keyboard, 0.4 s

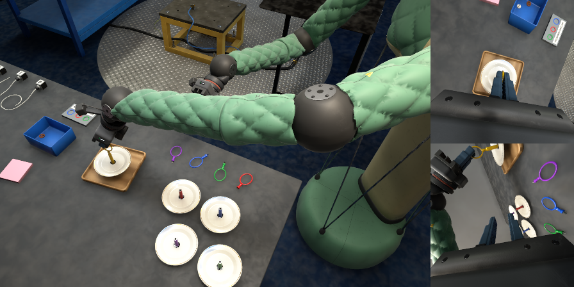R -77 728 688, -49 36 -79, 27 93 25, 26. L -336 749 619, -46 88 12, 25 0 97, 3. Camera 887, 0 77 63, 100 0 0

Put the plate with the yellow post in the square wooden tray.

L> a1 f13 w2 x3
